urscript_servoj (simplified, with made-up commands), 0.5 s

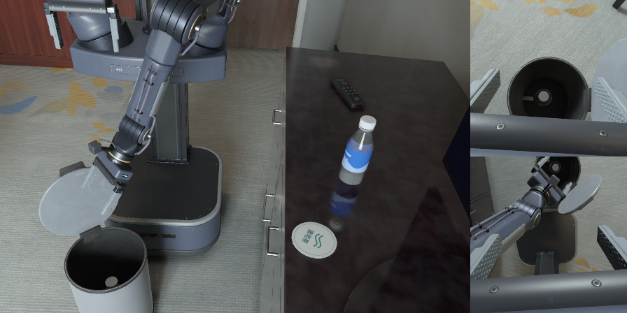R joints -46 29 -24 90 -7 71 27, 441 -61 1036, 0 0 -100, 0 -100 0, 110. L joints -15 88 1 90 -8 -23 -32, 481 -98 617, 39 -48 -79, -78 -63 0, 109. Torso joints 495. Camera 1255 233 1409, -78 3 -63, -1 100 6
right: servoj([-0.7942, 0.5095, -0.4159, 1.5792, -0.1296, 1.2361, 0.4639])
right: rq_move(0)
left: servoj([-0.2677, 1.5416, 0.0122, 1.5710, -0.1415, -0.4098, -0.5546])
left: rq_move(1)
set_torso([0.495])

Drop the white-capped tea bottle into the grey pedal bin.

halt
